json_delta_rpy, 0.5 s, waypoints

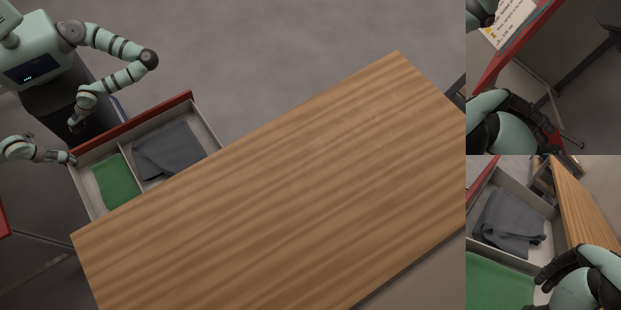R 563 -42 255, 0 1 -100, 49 87 0, 26, tips 13 20 104, 17 59 105, 3 58 105. L 360 25 149, 2 -11 -99, -17 98 -11, 10, tips 13 -27 104, 18 -51 105, 3 -48 105. Base. Camera 1327 297 1424, -35 18 -92, 52 86 -3

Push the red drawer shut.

{"right": {"position": {"x": 0.0, "y": 0.2, "z": 0.0}, "thumb": {"thumb_x": 0.0, "thumb_y": 0.2, "thumb_z": 0.6}, "index": {"index_x": 0.0, "index_y": 0.7, "index_z": -0.1}, "middle": {"middle_x": 0.0, "middle_y": 0.2, "middle_z": 0.1}}, "left": {"position": {"x": -1.7, "y": 22.0, "z": -40.8}, "rotation": {"roll": -9.8, "pitch": -1.4, "yaw": 14.3}, "grip": 0.00, "thumb": {"thumb_x": 0.1, "thumb_y": -6.8, "thumb_z": 0.0}, "index": {"index_x": 0.0, "index_y": 7.6, "index_z": 0.1}, "middle": {"middle_x": 0.0, "middle_y": 5.9, "middle_z": -0.5}}, "base": {"forward": -0.1, "left": 0.0, "turn_left": 0.0}}
